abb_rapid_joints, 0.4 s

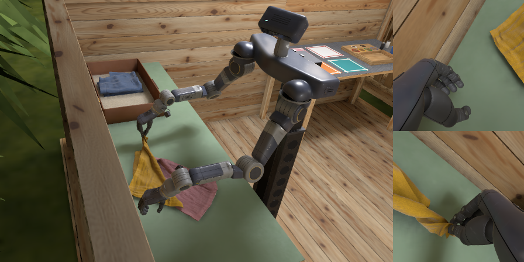R joints 69 40 -80 85 31 -51 13, 557 -316 83, 9 0 -100, 100 0 9, 0, tips 20 42 125, 22 55 127, 5 40 122, -13 47 122, -27 49 109. L joints 17 47 -21 47 38 -62 -40, 664 209 88, 0 0 -100, -84 54 0, 34, tips 15 -22 124, 21 -71 125, 4 -71 125, -12 -72 121, -27 -74 109. Torso joints 664. Base. Camera 949 1120 1165, -36 -73 -58, -92 38 9
T_ROB_R: MoveAbsJ [68.9,40.1,-79.9,84.5,31.1,-50.8,12.5], vmax, fine, tool0;
T_ROB_R: g_MoveTo 0.0;
T_ROB_R: Set_thumb [20.3,42.0,124.6];
T_ROB_R: Set_index [22.1,55.0,127.0];
T_ROB_R: Set_middle [4.6,40.3,122.0];
T_ROB_R: Set_ring [-12.8,46.9,122.1];
T_ROB_R: Set_little [-27.1,48.8,109.5];
T_ROB_L: MoveAbsJ [17.2,46.8,-20.8,47.5,37.7,-62.5,-39.7], vmax, fine, tool0;
T_ROB_L: g_MoveTo 34.5;
T_ROB_L: Set_thumb [14.9,-21.9,124.4];
T_ROB_L: Set_index [21.1,-71.4,125.3];
T_ROB_L: Set_middle [4.0,-71.3,125.1];
T_ROB_L: Set_ring [-12.2,-71.9,121.5];
T_ROB_L: Set_little [-27.3,-73.9,109.5];
Set_torso [664.0];
Set_base [0.0,0.0,0.0];

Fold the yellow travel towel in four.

T_ROB_R: MoveAbsJ [67.2,38.1,-79.9,86.7,27.0,-52.8,16.0], vmax, fine, tool0;
T_ROB_R: Set_thumb [22.3,86.4,95.2];
T_ROB_R: Set_index [17.6,23.2,110.6];
T_ROB_R: Set_middle [5.6,34.0,117.5];
T_ROB_R: Set_ring [-12.7,47.6,122.0];
T_ROB_R: Set_little [-27.0,49.6,109.4];
T_ROB_L: MoveAbsJ [17.1,46.9,-20.8,47.4,37.7,-62.4,-39.8], vmax, fine, tool0;
T_ROB_L: g_MoveTo 34.8;
T_ROB_L: Set_thumb [15.0,-21.5,124.2];
T_ROB_L: Set_index [21.1,-71.7,125.1];
T_ROB_L: Set_middle [4.0,-72.0,124.7];
T_ROB_L: Set_ring [-12.6,-72.1,121.4];
T_ROB_L: Set_little [-27.2,-73.4,109.4];
Set_base [2.6,-23.2,0.0];
